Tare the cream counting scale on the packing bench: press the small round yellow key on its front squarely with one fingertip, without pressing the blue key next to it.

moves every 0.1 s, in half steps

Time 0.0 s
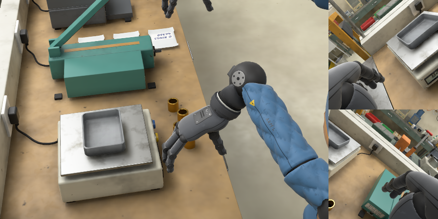C539 R506689591500600500401500487096t517487622i529606624m506607625r482607621e566687645 L505710467500600500599500513096t517513622i529394623m506393625r482393621e570691409

R502498499 L502498499
Lt507496501i500497499m500499500
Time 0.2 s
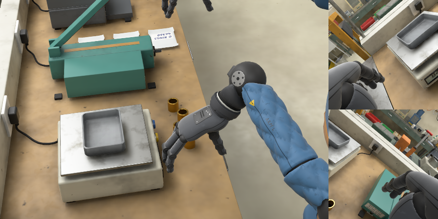C539 R506689591500600500401500487096t517487622i529606624m506607625r482607621e566687645 L505710467500600500599500513096t517512622i529394623m506393625r482393621e570691409

Lt537474501i501488494m500491498r500496499
R504496499 Lt557444488i503473483m500475493r499487495
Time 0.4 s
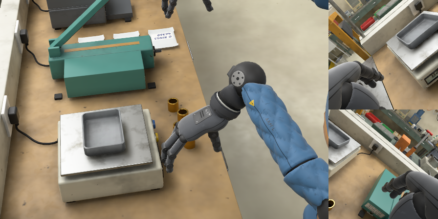C539 R506689591500600500401500487096t517487622i529606624m506607625r482607621e566688645 L505710467500600500599500513094t543498624i530387621m506387624r482390620e570691409

Lt549420467i504469477m500463483r497473485
Lt509414454i503477481m500471484r497471480
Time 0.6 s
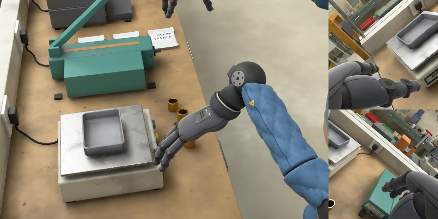C539 R506689591500600500401500487096t517487622i529606624m506607625r482607621e566687646 L505710467500600500599500513064t582444601i532367607m506360613r480372611e570691409

Lt482438464i501489489m500483488
Lt482472484i501495494m500492493r499491492
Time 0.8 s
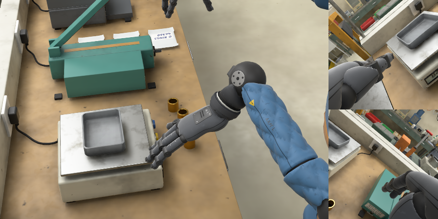C539 R506689591500600500401500487096t517487622i529606624m506607625r482607621e566687646 L505710467500600500599500513030t568403577i533363603m506350605r479359601e570691409

Lt490493498i500497496m500499499
Lt494503507i500504503m500528517r501511510
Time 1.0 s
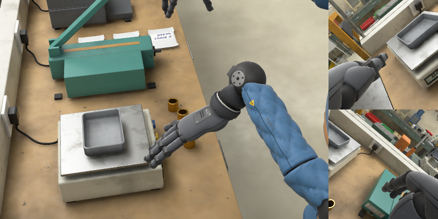C539 R506689591500600500401500487096t517487622i529606624m506607625r482607621e566687646 L505710467500600500599500513027t563401577i533363603m506351606r478358600e570691409

Lt490511514i499512510m500584514r506560521
Lt483517516i498521514m500603472r509597492
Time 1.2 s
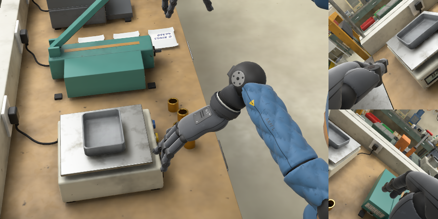C539 R506689591500600500401500487096t517487622i529606624m506607625r482607621e566687646 L505710467500600500599500513000t556407586i531374613m506413624r483400620e570691409

Lt478517511i498516510m500572444r507584450
Lt483509504i499509504m500525454r502540445
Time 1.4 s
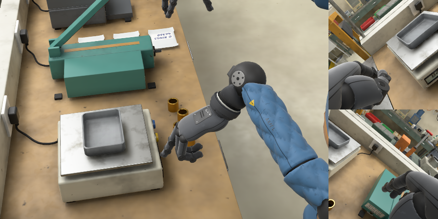C539 R506689591500600500401500487096t517487622i529606624m506607625r482607621e566687646 L505710467500600500599500513000t542418594i530388621m506460578r487462579e570691409

Lt492505501i500502500r500507470
Lt497504502i500501500m500500493
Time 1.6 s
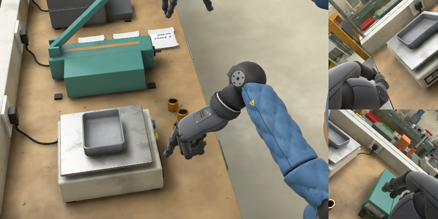C539 R506689591500600500401500487096t517487622i529606624m506607625r482607621e566687646 L505710467500600500599500513000t537420594i529391622m506461569r487463564e570691409

Lt498503501i500498499m500499495r500499494
L506504513495506503500i500498498m500499496
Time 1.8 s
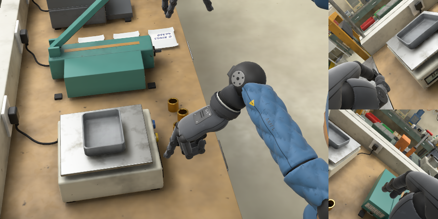C539 R506689591500600500401500487096t517487622i529606624m506607625r482607621e566687646 L505710467500600499599500513000t536422595i529393623m506460566r487463561e570691409

L511518532486514508500i500497498
L514534554474524513500i500497498
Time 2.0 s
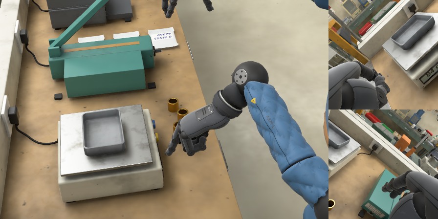C539 R507689591500600500401500487096t517487622i529606624m506607625r482607621e566687646 L506713472496600492600504506000t535423595i529394623m506460565r487462559e568692410

L516544570466532519500i500496497
L515550579459538523500i500496497
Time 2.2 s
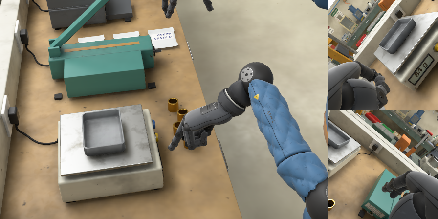C539 R506689591500600500401500487096t517487622i529606624m506607625r482607621e566687646 L507719479487597479599512492000t535423595i529394623m506460565r487462559e566694414

L513552579455544524500i500496497
L511548574453546525500i500496497e475504548
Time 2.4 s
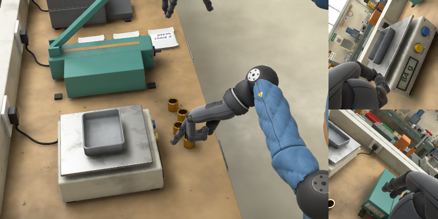C539 R506689591500600500401500487096t517487622i529606624m506607625r482607621e566687645 L508724488473590466595517472000t535423595i529394623m506460565r487462559e563695420

L507544566453546527500i500496497e477498547
L503540557453546527500i500496497e482498540
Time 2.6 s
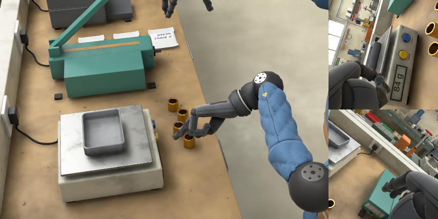C539 R506689591500600500401500487096t517487622i529606624m506607625r482607621e566687645 L507729495458579456586520453000t535423595i529393623m506460565r487462559e560695425

L500536548453544525500i500496497e486498533
L496530540453544525500i500496497e488492526
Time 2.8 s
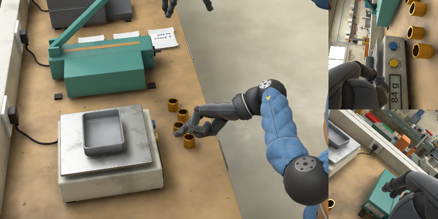C539 R506689591500600500401500487096t517487622i529606624m506607625r482607621e566687645 L506732500443566451575517436000t535423595i529393623m506460565r487462559e558694429

L492526533453546527500i500497497e491488519
L488520526453546527500e494484508
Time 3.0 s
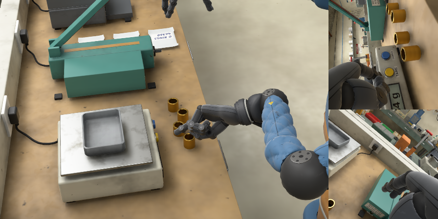C539 R506689591500600500401500487096t517487622i529606624m506607625r482607621e566688645 L505735503429550451561511422000t535423595i529392622m506460565r487462559e557693431

L486516518453546525500i500498498e495478505
L485510514456542522500
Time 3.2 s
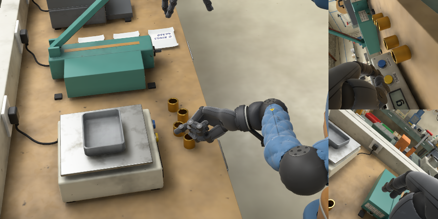C539 R506689591500600500401500487096t517487622i529606624m506607625r482607621e566687645 L502736505417535456547500412000t535423595i530390621m506460565r487462559e557691432

L486508508462538520500
L488504501469530516500
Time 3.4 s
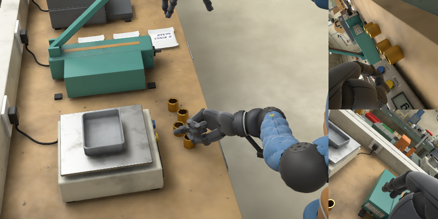C539 R506689591500600500401500487096t517487622i529606624m506607625r482607621e566687645 L500737507410523464535490407000t535423595i530390621m506460565r487462559e556688432

L491500496478522512500
L496498499487512507500
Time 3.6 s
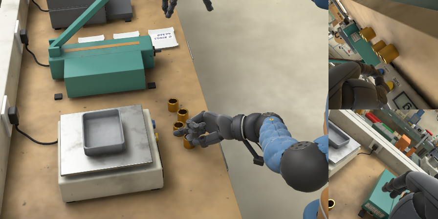C539 R506689591500600500401500487096t517487622i529606624m506607625r482607621e566687645 L499736507406517469529485405000t535423595i530390621m506460565r487462559e557687431

hold
L502496499500502500500
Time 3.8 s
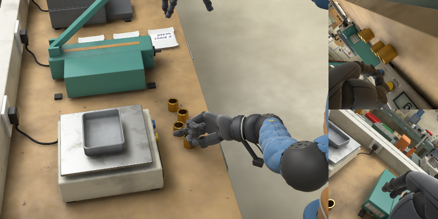C539 R506689591500600500401500487096t517487622i529606624m506607625r482607621e566687645 L499736507406516469528484405000t535423595i530390621m506460565r487462559e557686431

hold
L503496497500500500500
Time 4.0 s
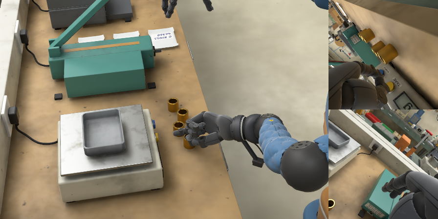C539 R506689591500600500401500487096t517487622i529606624m506607625r482607621e566687645 L499736507406516470528484405000t535423595i530390621m506460565r487462559e557686430

L503498497
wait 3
L503494497
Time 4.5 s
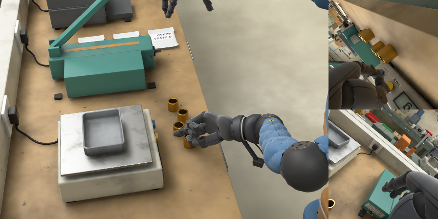C539 R506689591500600500401500487096t517487622i529606624m506607625r482607621e566687645 L499736507406516470528484405000t535423595i530390621m506460565r487462559e557686430

hold
hold
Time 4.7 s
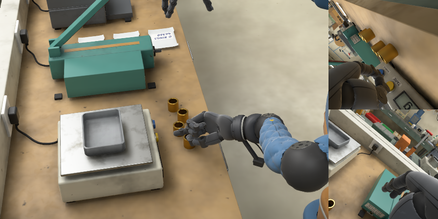C539 R506689591500600500401500487096t517487622i529606624m506607625r482607621e566687645 L499736507406516470528484405000t535423595i530390621m506460565r487462559e557686430

hold
L486502495
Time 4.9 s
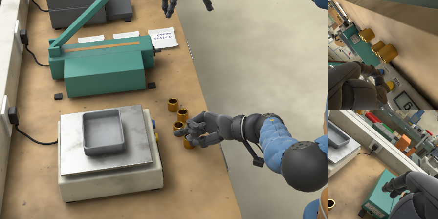C539 R506689591500600500401500487096t517487622i529606624m506607625r482607621e566687645 L499736506406516470528484405000t535423595i530390621m506460565r487462559e557686430

L469506494e499498502
L467504492e499496502
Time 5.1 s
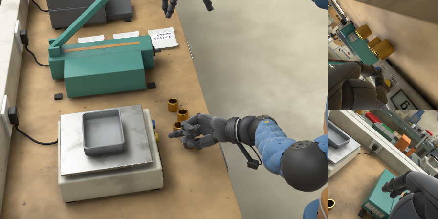C539 R506689591500600500401500487096t517487622i529606624m506607625r482607621e566687645 L495737506406516470528484405000t535423595i530390621m506460565r487462559e557686430

L472500495e499498502
L476498494e499498502
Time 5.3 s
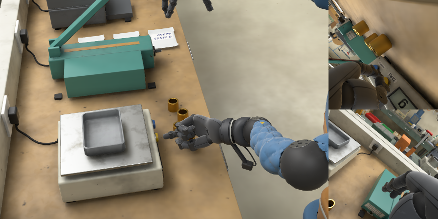C539 R506689591500600500401500487096t517487622i529606624m506607625r482607621e566687645 L491737505406516470528484405000t535423595i530390621m506460565r487462559e556686431

L478498494
L482498494
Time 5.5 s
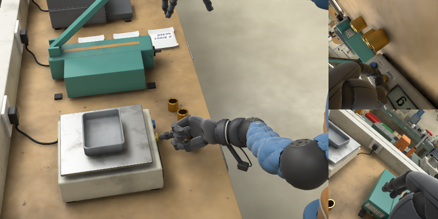C539 R506689591500600500401500487096t517487622i529606624m506607625r482607621e566688645 L489737505406516470528484405000t535423595i530390621m506460565r487462559e556685431

L485498498
L491496498
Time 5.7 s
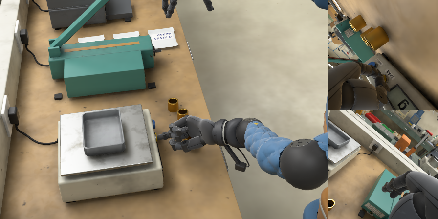C539 R507688591500600500401500487096t517487622i529606624m506607625r482607621e566688645 L488738505406516470527484405000t535423595i530390621m506460565r487462559e556685431

L495496495
hold
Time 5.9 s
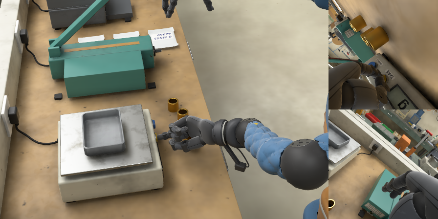C539 R507688591500600500401500487096t517487622i529606624m506607625r482607621e566688645 L488738505406517471526484405000t535423595i530390621m506460565r487462559e556685431

hold
L516496500
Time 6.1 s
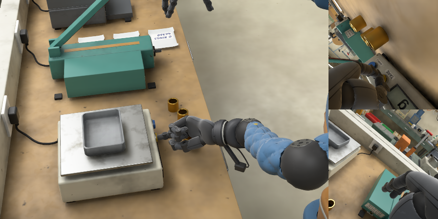C539 R507689591500600500401500487096t517487622i529606624m506607625r482607621e566688645 L488737505406516471527484405000t535423595i530389620m506460565r487462559e556685431

L540492502
L560478507i500501500e499490498
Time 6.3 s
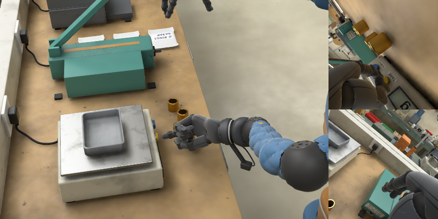C539 R506689591500600500401500487096t517487622i529606624m506607625r482607621e566688645 L493737505406516470527484405000t535423595i530390621m506460565r487462559e557686430

L568458507e499476498
L562434508e500462494
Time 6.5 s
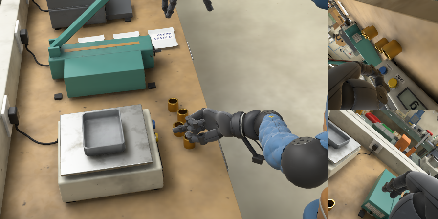C539 R506689591500600500401500487096t517487622i529606624m506607625r482607621e566688645 L500731507406516470527484405000t535423595i529390620m506460565r487462559e557683430

L553420507e501454496
L538426504e501456498
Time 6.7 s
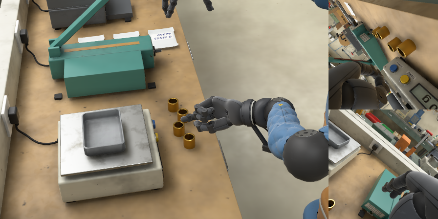C539 R507689591500600500401500487096t517487622i529606624m506607625r482607621e566687646 L505723508406516470527484405000t535423595i529390620m506460565r487462559e557678429

L525440502e503466495
L513464501e501480498
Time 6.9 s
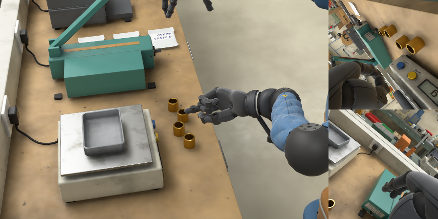C539 R506689591500600500401500487096t517487622i529606624m506607625r482607621e566687646 L507717508406516470527484405000t535423595i529390620m506460565r487462559e557674428

Le500492500
hold
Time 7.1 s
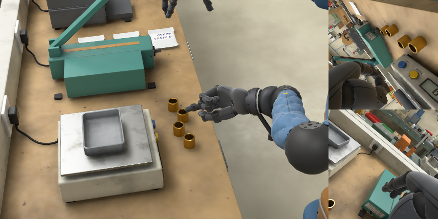C539 R506689591500600500401500487096t517487622i529606624m506607625r482607621e566687645 L507717508406516470528484405000t535423595i529390620m506460565r487462559e557673428

hold
L503498497
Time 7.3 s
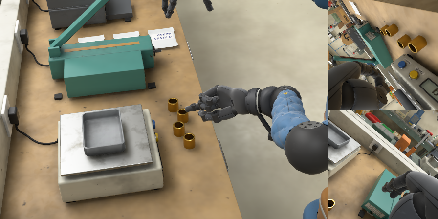C539 R506689591500600500401500487096t517487622i529606624m506607625r482607621e566687645 L507717508406516470528484405000t535423595i529390620m506460565r487462559e557673429

hold
hold
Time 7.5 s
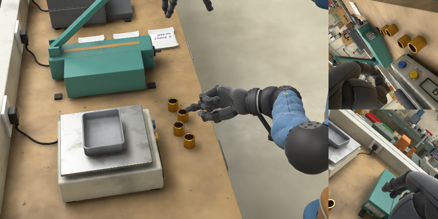C539 R506689591500600500401500487096t517487622i529606624m506607625r482607621e566687645 L507717508406516470528484405000t535423595i529390620m506460565r487462559e557673428

hold
hold
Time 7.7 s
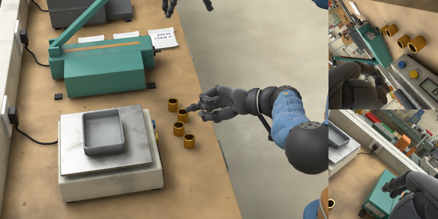C539 R506689591500600500401500487096t517487622i529606624m506607625r482607621e566687645 L507717508406516470528484405000t535423595i529390620m506460565r487462559e557673428

done
